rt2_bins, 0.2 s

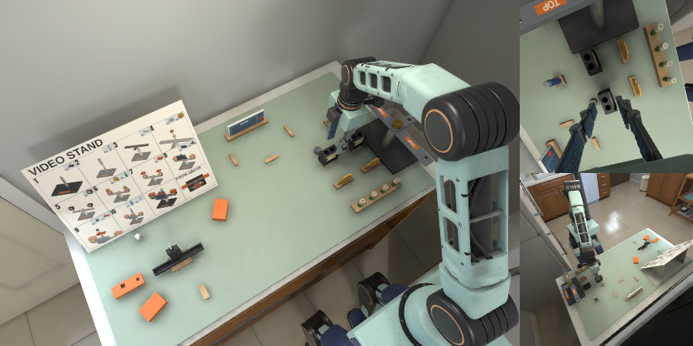R 532 -133 131, 0 0 -100, -99 12 0, 45. Base. Camera 169 357 987, 40 -25 -88, -52 -85 0

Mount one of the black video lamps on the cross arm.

0 130 134 118 127 129 143 172 128 128 128
